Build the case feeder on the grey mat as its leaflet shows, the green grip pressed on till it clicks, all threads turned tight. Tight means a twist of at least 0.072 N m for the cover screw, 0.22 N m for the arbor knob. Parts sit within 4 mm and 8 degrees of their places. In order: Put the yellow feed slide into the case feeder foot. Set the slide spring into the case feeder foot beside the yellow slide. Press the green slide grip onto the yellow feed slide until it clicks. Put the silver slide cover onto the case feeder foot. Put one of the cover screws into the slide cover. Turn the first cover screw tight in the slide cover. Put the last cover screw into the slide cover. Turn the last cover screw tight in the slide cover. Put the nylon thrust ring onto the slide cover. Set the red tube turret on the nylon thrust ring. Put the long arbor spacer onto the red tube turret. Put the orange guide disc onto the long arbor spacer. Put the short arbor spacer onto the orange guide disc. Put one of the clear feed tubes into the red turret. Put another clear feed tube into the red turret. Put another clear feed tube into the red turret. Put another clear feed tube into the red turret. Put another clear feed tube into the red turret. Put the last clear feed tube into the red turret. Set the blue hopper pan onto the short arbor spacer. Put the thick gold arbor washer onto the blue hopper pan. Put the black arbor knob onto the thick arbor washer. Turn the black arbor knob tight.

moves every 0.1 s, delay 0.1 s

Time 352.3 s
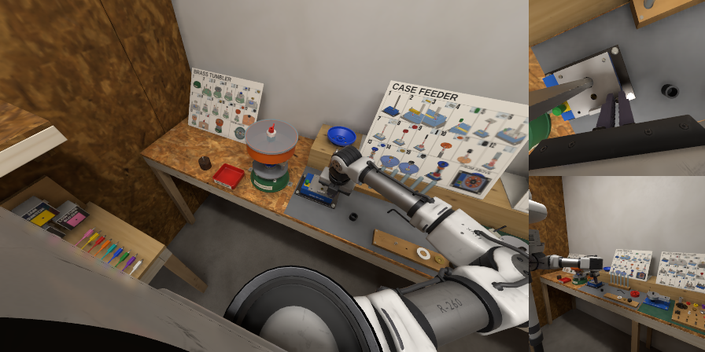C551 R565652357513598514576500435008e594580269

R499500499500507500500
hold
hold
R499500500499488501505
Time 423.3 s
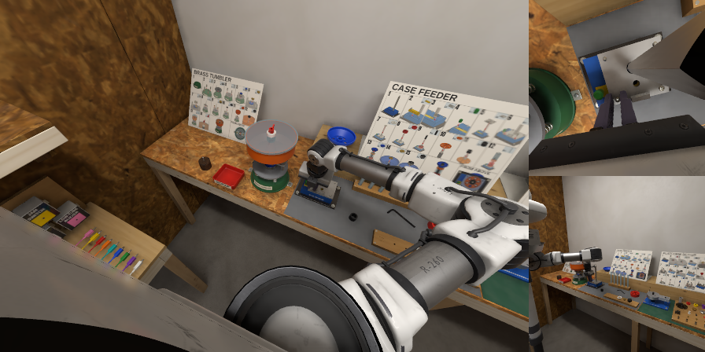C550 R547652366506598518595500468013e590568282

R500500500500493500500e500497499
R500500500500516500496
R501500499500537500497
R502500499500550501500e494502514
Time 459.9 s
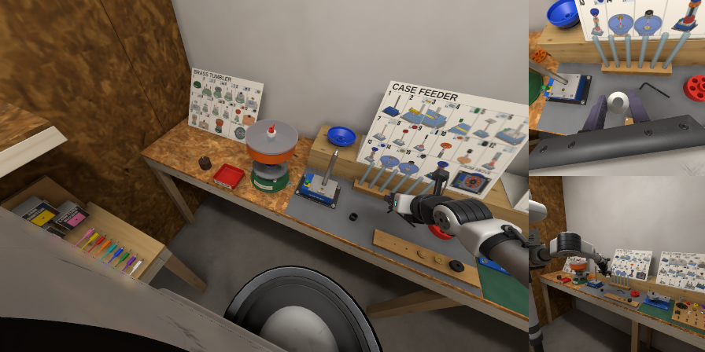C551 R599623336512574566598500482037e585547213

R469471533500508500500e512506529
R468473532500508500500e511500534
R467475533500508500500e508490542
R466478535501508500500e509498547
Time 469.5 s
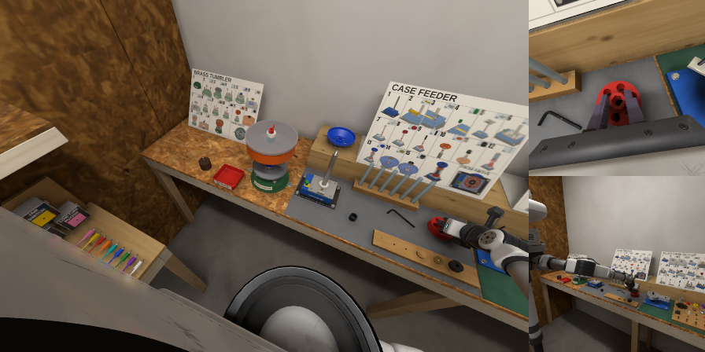C551 R662657329529574560590501455027e594578228

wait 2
R499487501e501489500
R495475502500499500500
R483467507500497499500
R469466512500496500500e497464495
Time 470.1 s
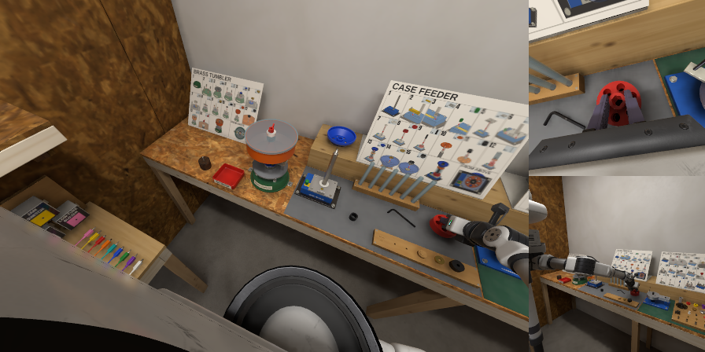C551 R661651329529574560590501456027e594573227

R458467517500495500500e496457499
R454468518500494500500e495459501
R451469519500494500500e493462501
R452469519500494500500e493467503
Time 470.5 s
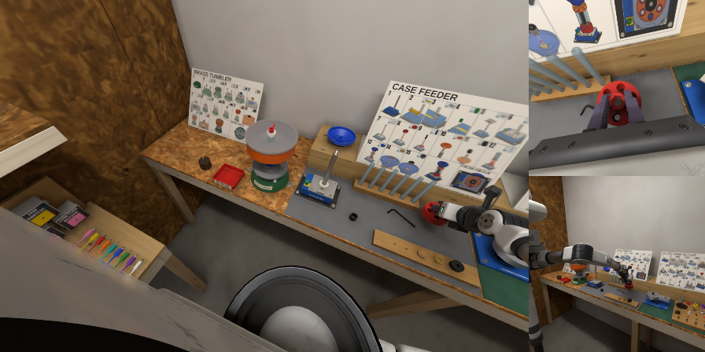C551 R643637336525574562593500463027e592553227

R451469520500494500500e493476498
R451468520500494501500e495488495
R452469519500494501500e498501492
R453469519501494500500e499502494
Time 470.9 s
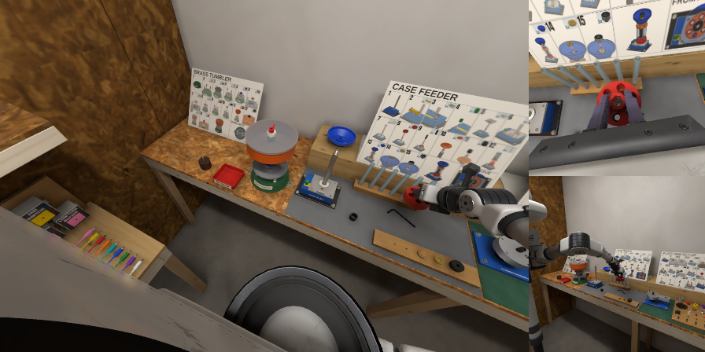C551 R623624344519575564596500470027e589547226

R452469519501494500500e500502497
R452468519500494500500e501500502
R452468519500494500500e501496507
R452469519500494500500e503501510
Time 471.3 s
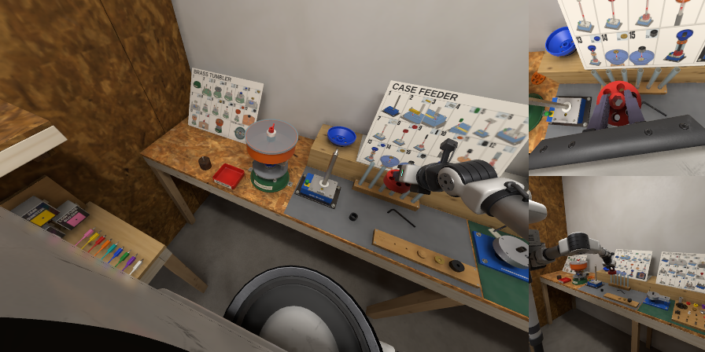C551 R606612351515574565597500478027e589547225

R452469519500494500500e502497513
R453470518500494500500e503499516
R461475515500495500500e504502514
R471482511501496501500
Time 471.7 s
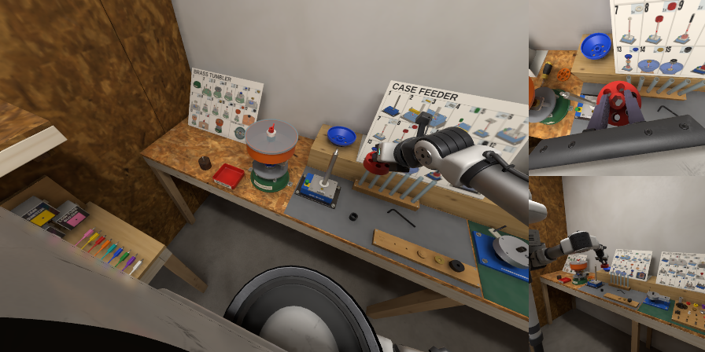C551 R584598359509575566599500487027e591546232

R485490506
hold
R500499500
hold
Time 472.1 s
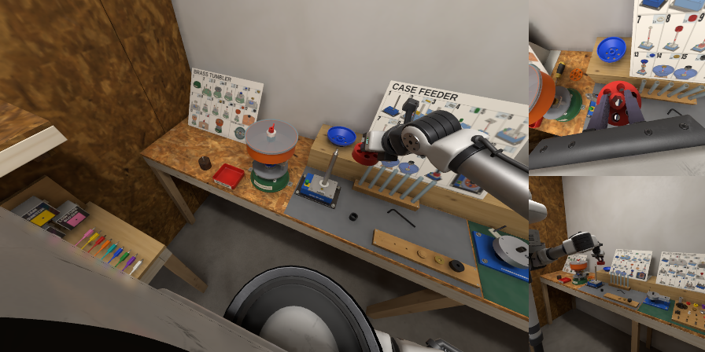C551 R578595361507574567599501489027e591546234

hold
R500500500
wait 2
R491500506
R482499512
R474500517
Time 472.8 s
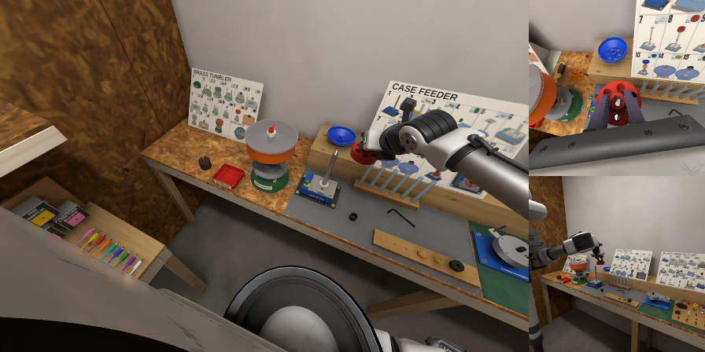C550 R575595364507574567599501489027e591545237

R473500517
R472500517e503505528
R474500517e504510528
R479504514500500501500
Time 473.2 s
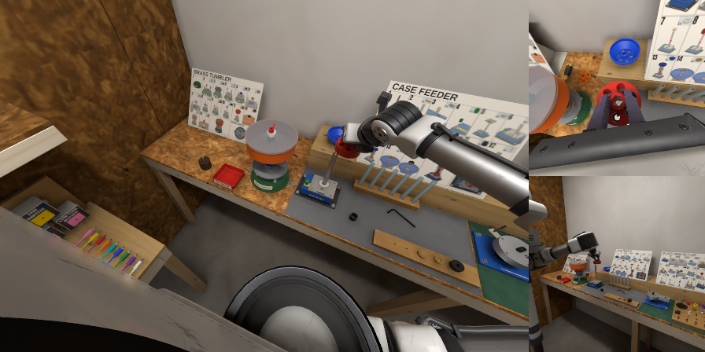C551 R565595370507574567599500489027e592545245

R487508508
R494512503
R498515501
R500515500
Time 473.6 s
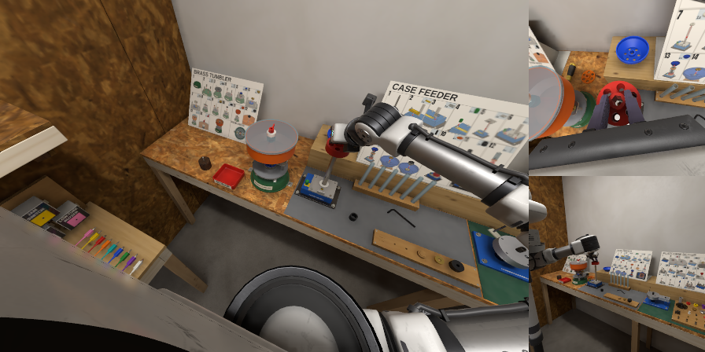C551 R560600373506574567599501489027e593550252

R500516500
R500520500e501506503
R500527500e502511504
R500534500e503519505
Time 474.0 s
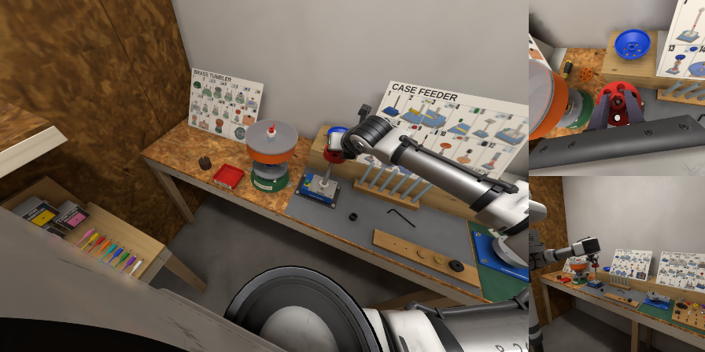C551 R561608373507574566599501489027e594553253

R500540500e504525505
R500546500e504529505
R500546500500500500500
R500546500
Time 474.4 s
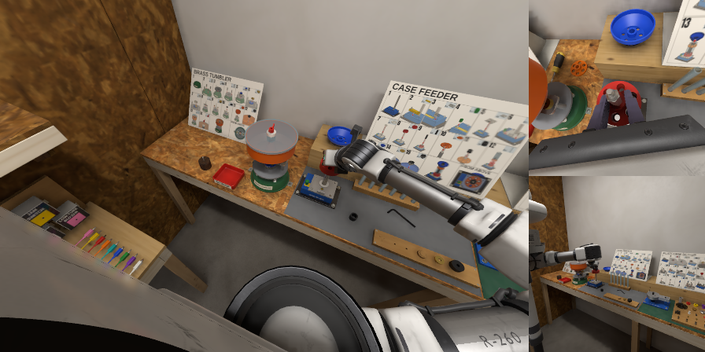C551 R561626373507574567599501489027e596565255

R500543500e501530505
R500536500
R500528500
R500520500
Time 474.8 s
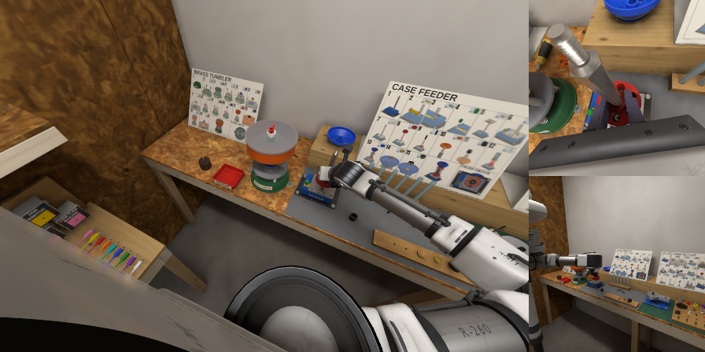C551 R561641373506574566599501489027e596576256

R500514500
R500507500
hold
hold
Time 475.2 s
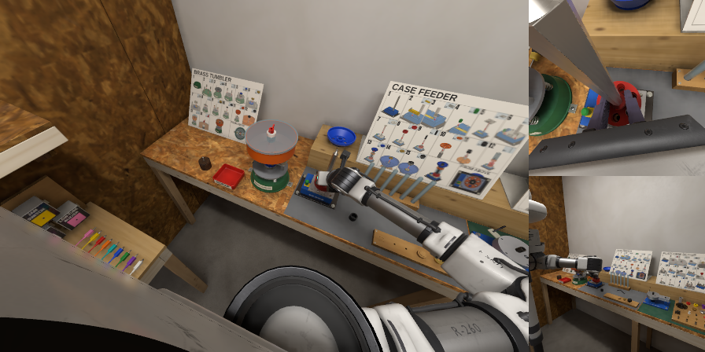C550 R561645373507574567599501489027e596579256

R500502500499500500511
hold
hold
hold
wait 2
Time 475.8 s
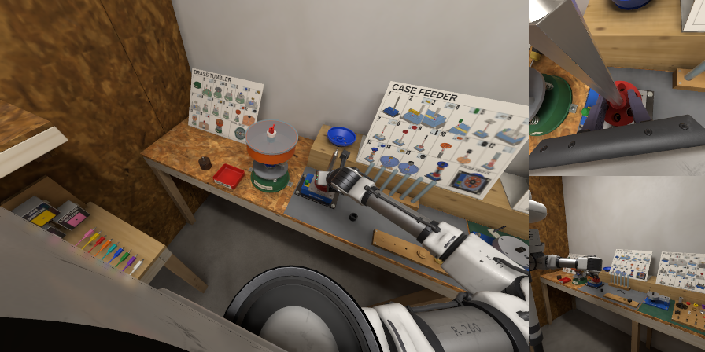C550 R560645373507574567599501489038e596579256

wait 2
R500494492
R500485484
R504479477498499500500
R511479473496497499497e500465475
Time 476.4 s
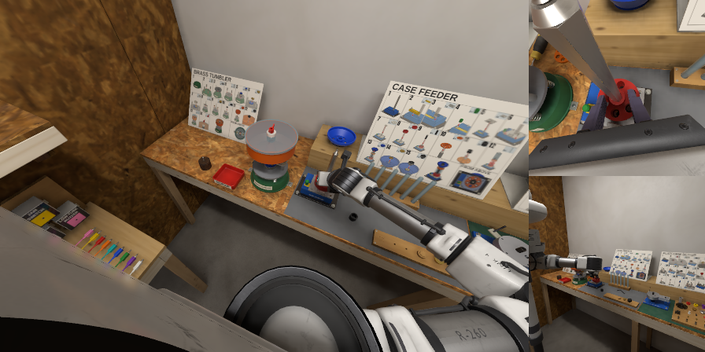C551 R560642369507575566599501489038e596577253

R521482468493494499500e497451470
R530485464491492499500e492444469
R537486464490491499500e489448470
R541487468489491498500
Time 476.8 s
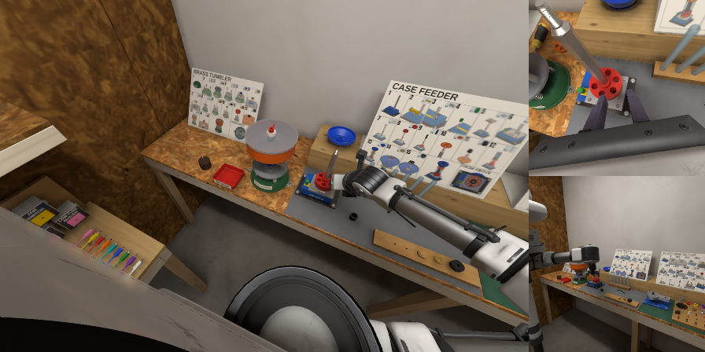C551 R568634357503580560600499496035e595559241

R546487477489491498500
R549487486490492499500
R550488491490492499500
R548489494491492499500
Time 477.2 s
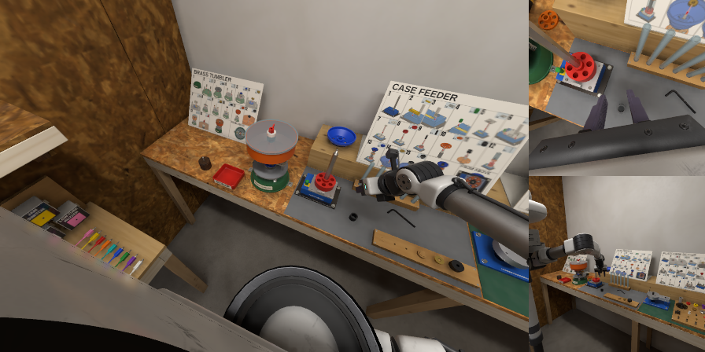C551 R589628346498588547599497510035e592549233

R540491496493494499500e502504506
R529494497495496499500
R516496498497497499500
hold
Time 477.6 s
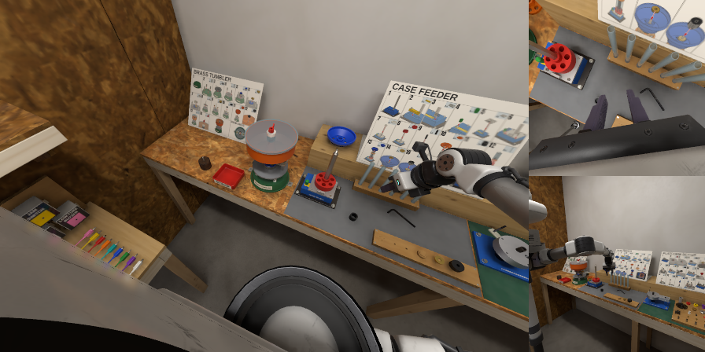C551 R604624345495592538598497519035e593551236

hold
hold
B500499500
B500497500
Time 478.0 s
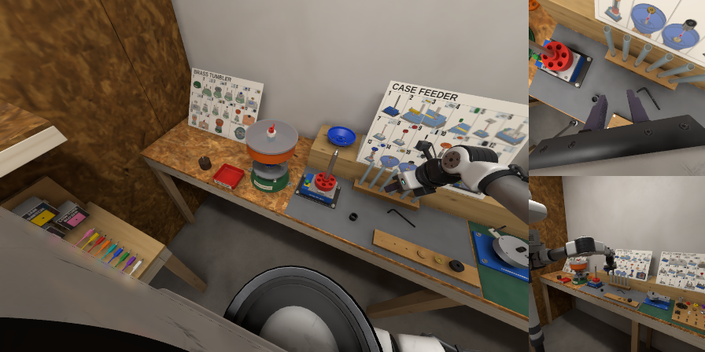C551 R604624344495592538598497520035e593551236

B500494499
B500491499
B501488499
B501486499
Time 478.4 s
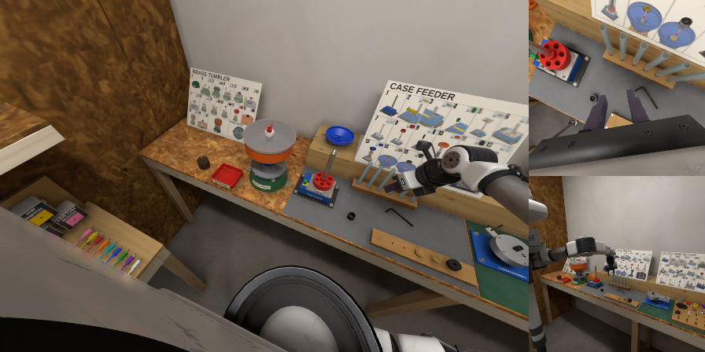C551 R604624344495592538598497519035e593551235

B501483499
B501480499
B501477498
B501474498
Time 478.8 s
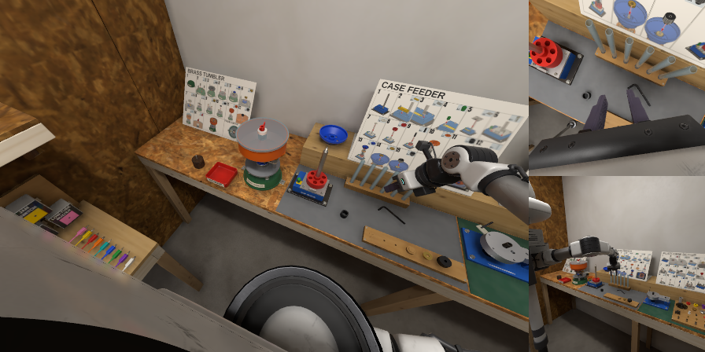C551 R605624344495592538598497519035e593551236

B501472498
B502470498
B502467497
B502465497
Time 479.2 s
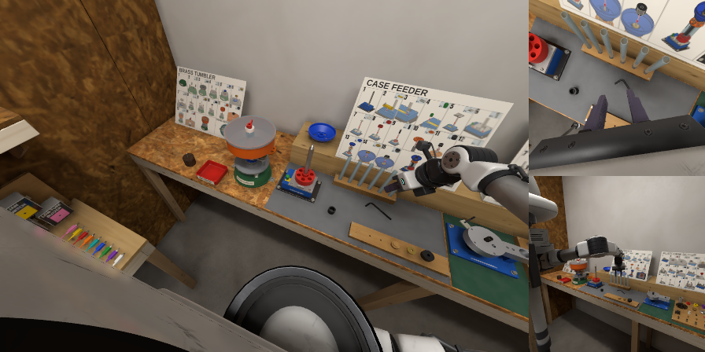C550 R604624344495592538598497519035e593551236

B501463497
B501461497
B502459497
B502458497
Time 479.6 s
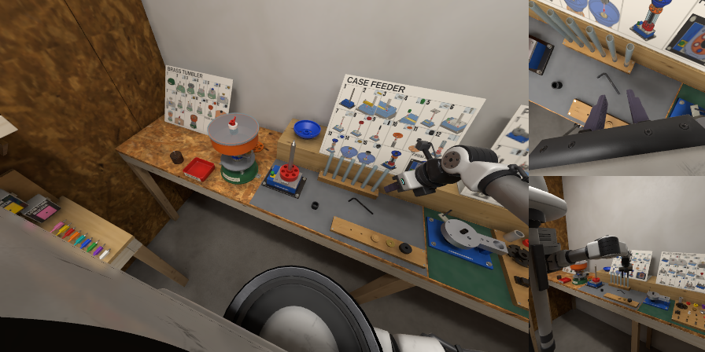C551 R605624344495592538598497519035e595551235

B502457497
B502456497
B502454496
B502453496
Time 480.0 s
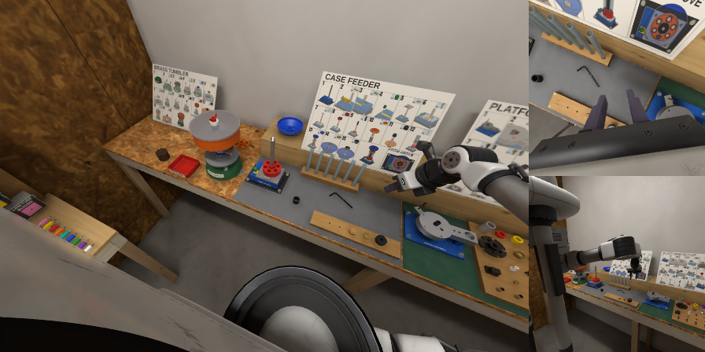C550 R604624344495592538598497519035e595551235

B502453496
B502452497
B502452496
B503452496
